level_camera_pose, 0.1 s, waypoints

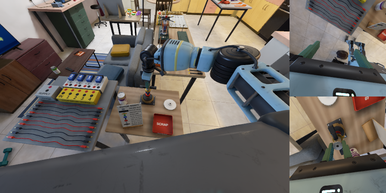R 21 466 420, 0 100 -1, -27 -1 -96, 27. L -458 143 65, 0 100 0, 99 0 16, 110. Base. Head -9 55. Camera 653, 0 82 57, 100 0 0
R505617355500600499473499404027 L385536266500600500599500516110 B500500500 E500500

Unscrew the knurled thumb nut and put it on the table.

R505617355500600500513499401014 E501500
